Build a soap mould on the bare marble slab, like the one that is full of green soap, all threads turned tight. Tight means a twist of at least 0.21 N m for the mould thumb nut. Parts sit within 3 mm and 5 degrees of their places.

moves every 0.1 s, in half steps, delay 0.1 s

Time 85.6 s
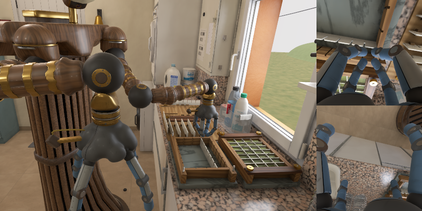C520 R476591355500600500545500589196t500390679i609500679m500609679r391500679e372533355 L576641528502600498413503549022t500520679i520500678m500479679r479499679e484571475

L495496622502474502500e557506534
L495498622502474502500e563510543
L497498622500474500500e564506545
L497498622500474500500e564502549
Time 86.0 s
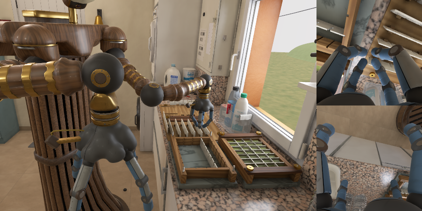C520 R476591355500600500545500589196t500390679i609500679m500609679r391500679e372533355 L575640554502600499405502531022t500520679i520500678m500479679r479499679e497571483

L495498620502476502500e566502555
L495498620502476502500e565504559
L497496620500474500500e567504567
L495496622500474500500e565502571
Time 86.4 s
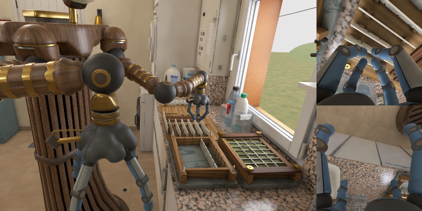C520 R476591355500600500545500589196t500390679i609500679m500609679r391500679e372533355 L575640580501600499401501512022t500520679i520500678m500479679r479499679e512571495

L495498622502474500500e562500576
L497498622502476500500e559500581
L497498622502476500500e556498584
L495498620502474500500
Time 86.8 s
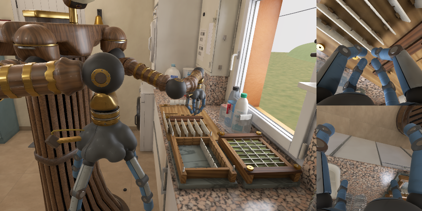C520 R476591355500600500545500589196t500390679i609500679m500609679r391500679e372533355 L574639607501600499400501493022t500520679i520500678m500479679r479499679e527571512

L495496620502474500500
L495498622500474500500e545496597
L495498622500474500500e541490599
L495498622502476500500e536490603
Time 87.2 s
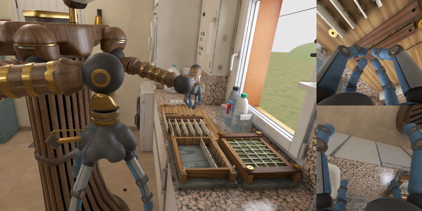C520 R476591355500600500545500589196t500390679i609500679m500609679r391500679e372533355 L574639633500600499404500473022t500520679i520500678m500479679r479499679e538570533

L495498620502476500500
L497498620502474498500
L497498620502474498500
L495496620502476500500e511492610
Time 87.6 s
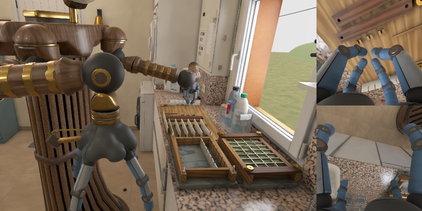C520 R476591355500600500545500589196t500390679i609500679m500609679r391500679e372533355 L573638659500600500411500455022t500520679i520500678m500479679r479500679e545568557

L495496620502476500500e505488614
L495498620502474498500e499486613
L497498620502474498500e491490615
L496496618502474498500e485488616
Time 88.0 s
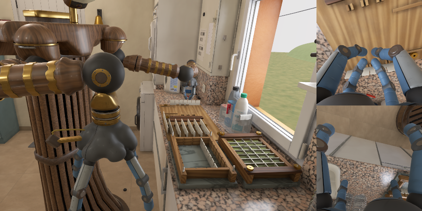C520 R476591355500600500545500589196t500390679i609500679m500609679r391500679e372533355 L573638686500600499421499439022t500520679i520500678m500479679r479500679e547566583

L496496618502476500500e477484616
L496496618502478500500
L497494612502482498500
L496496591502490498500
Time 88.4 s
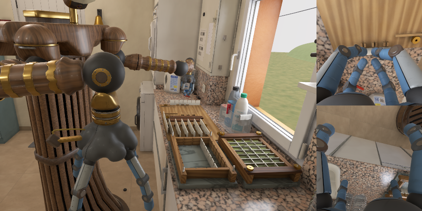C520 R476591355500600500545500589196t500390679i609500679m500609679r391500679e372533355 L572638712498600499433498426022t500520679i520500678m500479679r479500679e542562610

L497496566502496498500
L499496533
hold
hold
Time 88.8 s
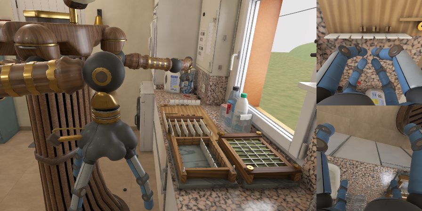C520 R476591356500600500545500589196t500390679i609500679m500609679r391500679e372533355 L572638724499600499435498424022t500520679i520500678m500479679r479500679e534561628

L499498496502500498500
hold
hold
hold
